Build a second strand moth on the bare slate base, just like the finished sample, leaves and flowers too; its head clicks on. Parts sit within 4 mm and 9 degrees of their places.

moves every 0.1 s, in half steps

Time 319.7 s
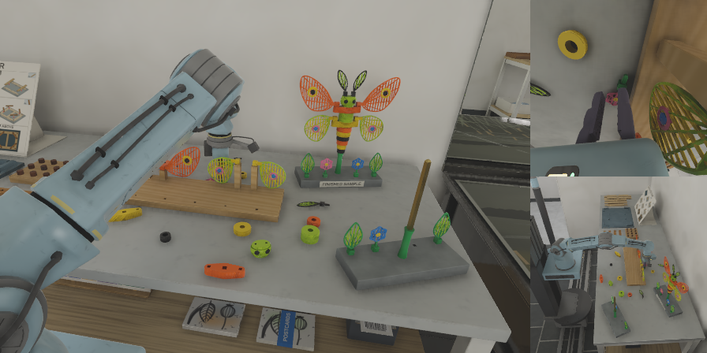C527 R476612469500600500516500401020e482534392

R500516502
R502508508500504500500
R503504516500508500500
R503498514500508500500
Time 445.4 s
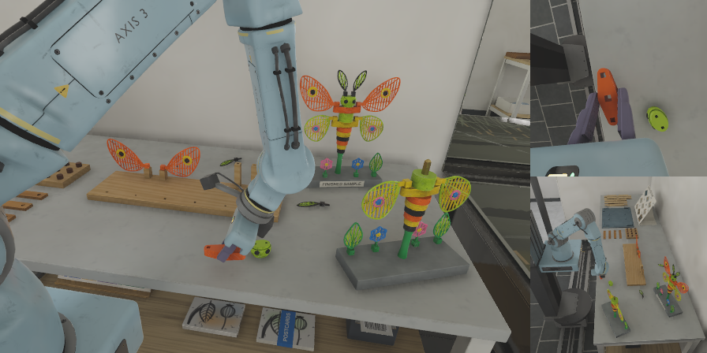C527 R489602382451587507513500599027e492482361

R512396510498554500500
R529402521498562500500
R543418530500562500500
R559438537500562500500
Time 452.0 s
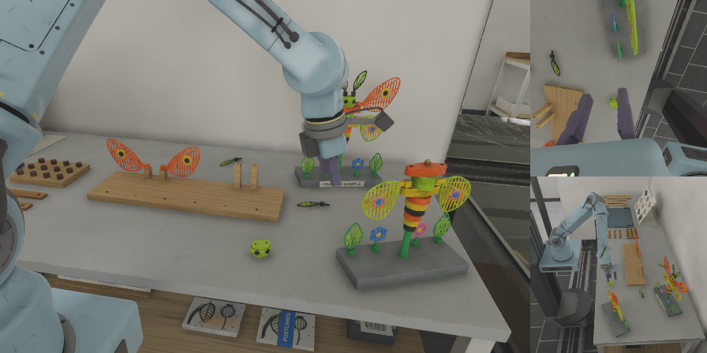C527 R534573387525597507522502402038e455479382

R396568509495502524500
R400572509493500524500e479514519
R408576509494500522500
R422590506496500521500
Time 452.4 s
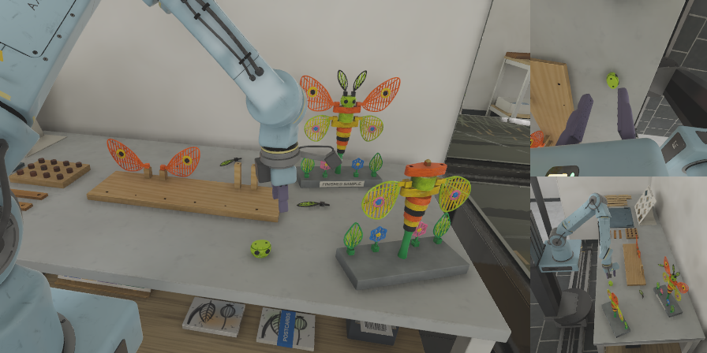C527 R513589389508600503521501402038e450482386

R442598504495502517500
R470584502497502513500
R486564501500500508500
R496534501
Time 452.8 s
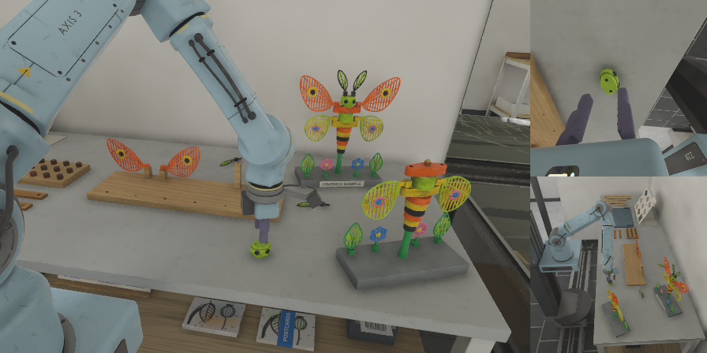C527 R507605389500600501521501402038e454493393

R498510500
hold
hold
hold
hold
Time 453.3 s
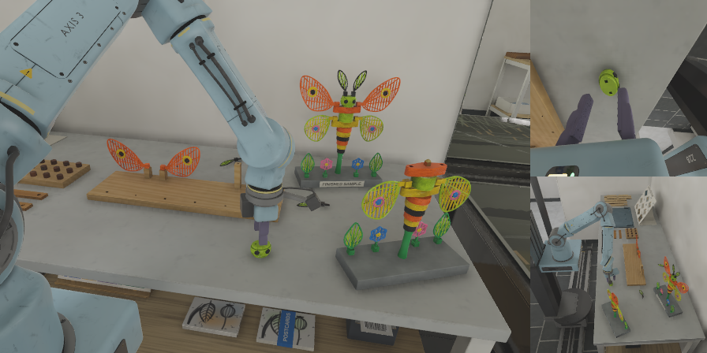C527 R506606389500600501521501402038e455493394

R502520498
R504540497498498500500
R504542499
R500534500500500500495
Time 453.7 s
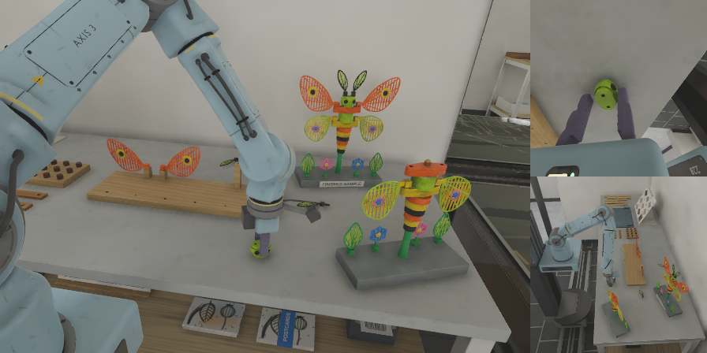C527 R507614389499600500521500402038e458498396

R498518502
R499506504
hold
hold
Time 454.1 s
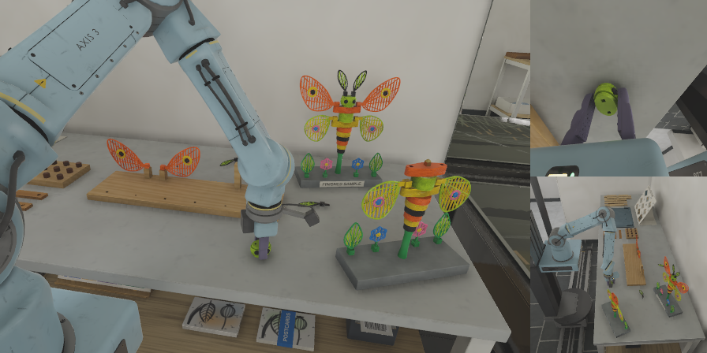C527 R507615390499600500521500402033e459500397

R500500502500500500488
hold
R500500500
hold
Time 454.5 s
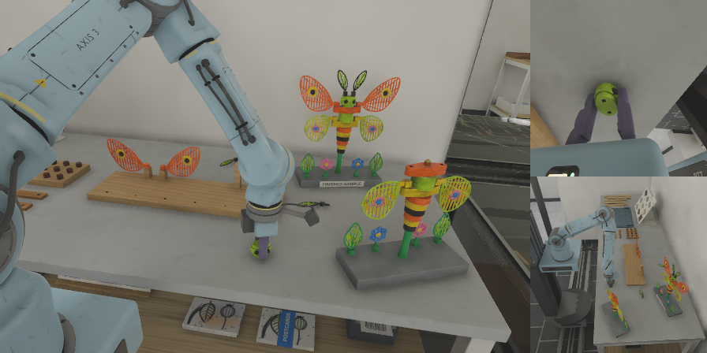C527 R507615390499600500521500402029e458500397

R500498500
R500494500500500500490
R500486500
R500476500
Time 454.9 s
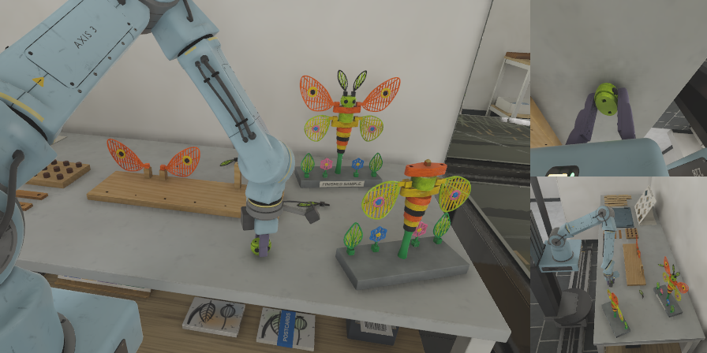C527 R507613390499600500521500402028e458499397

R500472500
R500482498
R500494500
hold
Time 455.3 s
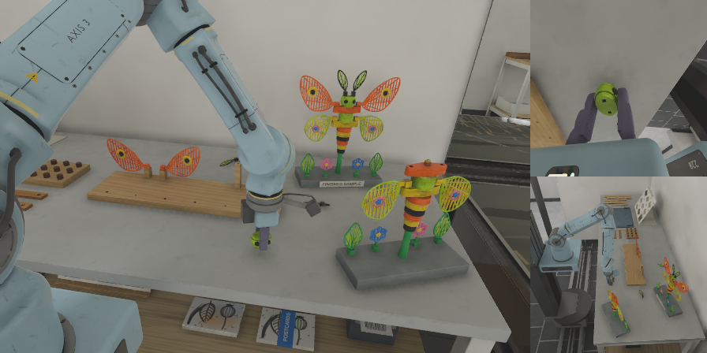C527 R507610390499600500521500402028e456496395

R500500500
R502494500500498500500
R510474500500486500500
R520450500500472500500
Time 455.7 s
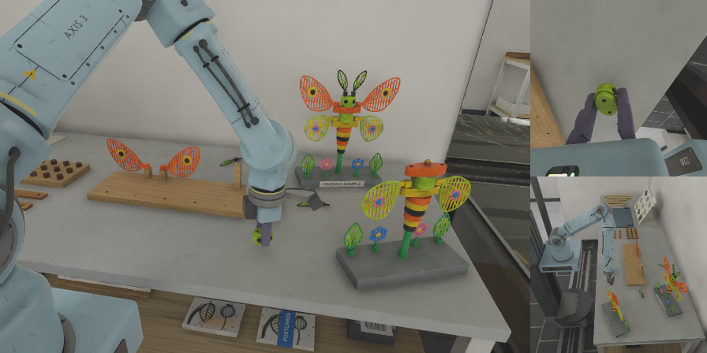C527 R508606390500600500529500404028e456494394

R533438501500458500500
R543436501500448500500
R549442502500444500500
R551446502500442500500
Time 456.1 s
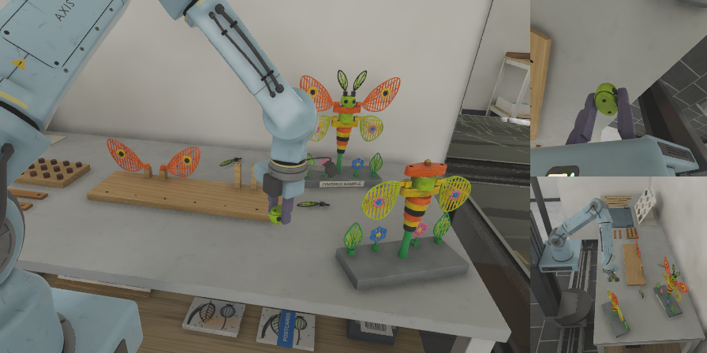C527 R518593390500600500563500423028e460485387

R549450502500440500500
R545454501500440500500
R543456501498442500500
R544456503498442500500
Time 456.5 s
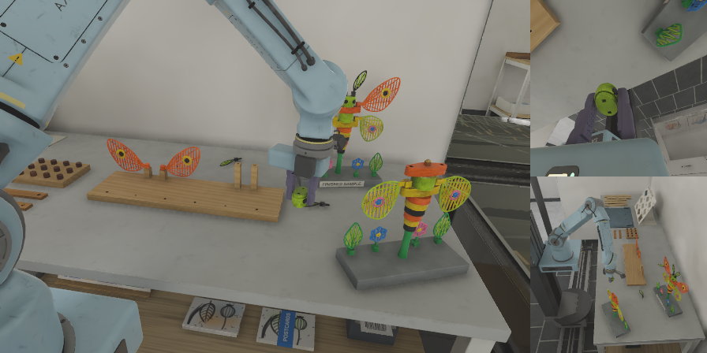C527 R528582390500600500591500459028e466480379

R543458501500440500500
R543458501500440500500
R541460502500442500500
R541460502500440500500
